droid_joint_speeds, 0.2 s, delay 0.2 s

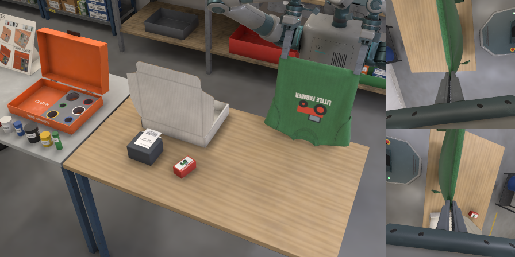R joints 133 37 -76 123 -58 102 2, 404 -143 1207, 32 0 -95, 95 0 32, 6. L joints 139 38 -83 123 -56 97 -1, 403 149 1208, 32 0 -95, -95 0 -32, 4. Torso joints 596. Base. Camera 1947 244 2183, -66 -36 -66, -45 89 -3

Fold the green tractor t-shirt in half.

[0.05, 0.01, -0.06, 0.00, -0.01, -0.05, -0.03, 0.94, 0.00, -0.01, 0.00, -0.02, 0.00, 0.01, -0.01, 1.00, 0.000, 0.000, 0.000, 0.00]
